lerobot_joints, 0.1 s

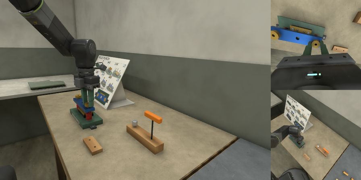R joints -52 35 93 0 52 20, 394 320 101, 0 0 -100, 52 -85 0, 28. Torso joints 485. Base. Camera 330 -331 342, 38 88 -28, 92 -39 2
{"j1.pos": -51.8, "j2.pos": 34.9, "j3.pos": 93.3, "j4.pos": 0.1, "j5.pos": 51.7, "j6.pos": 20.1, "grip.pos": 26, "t1.pos": 485.2, "forward.pos": 0.0, "left.pos": 0.0, "turn_left.pos": 0.0}

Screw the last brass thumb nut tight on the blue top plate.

{"j1.pos": -51.8, "j2.pos": 34.9, "j3.pos": 93.4, "j4.pos": 0.1, "j5.pos": 51.6, "j6.pos": 49.1, "grip.pos": 0, "t1.pos": 485.1, "forward.pos": 0.0, "left.pos": -0.1, "turn_left.pos": 0.0}
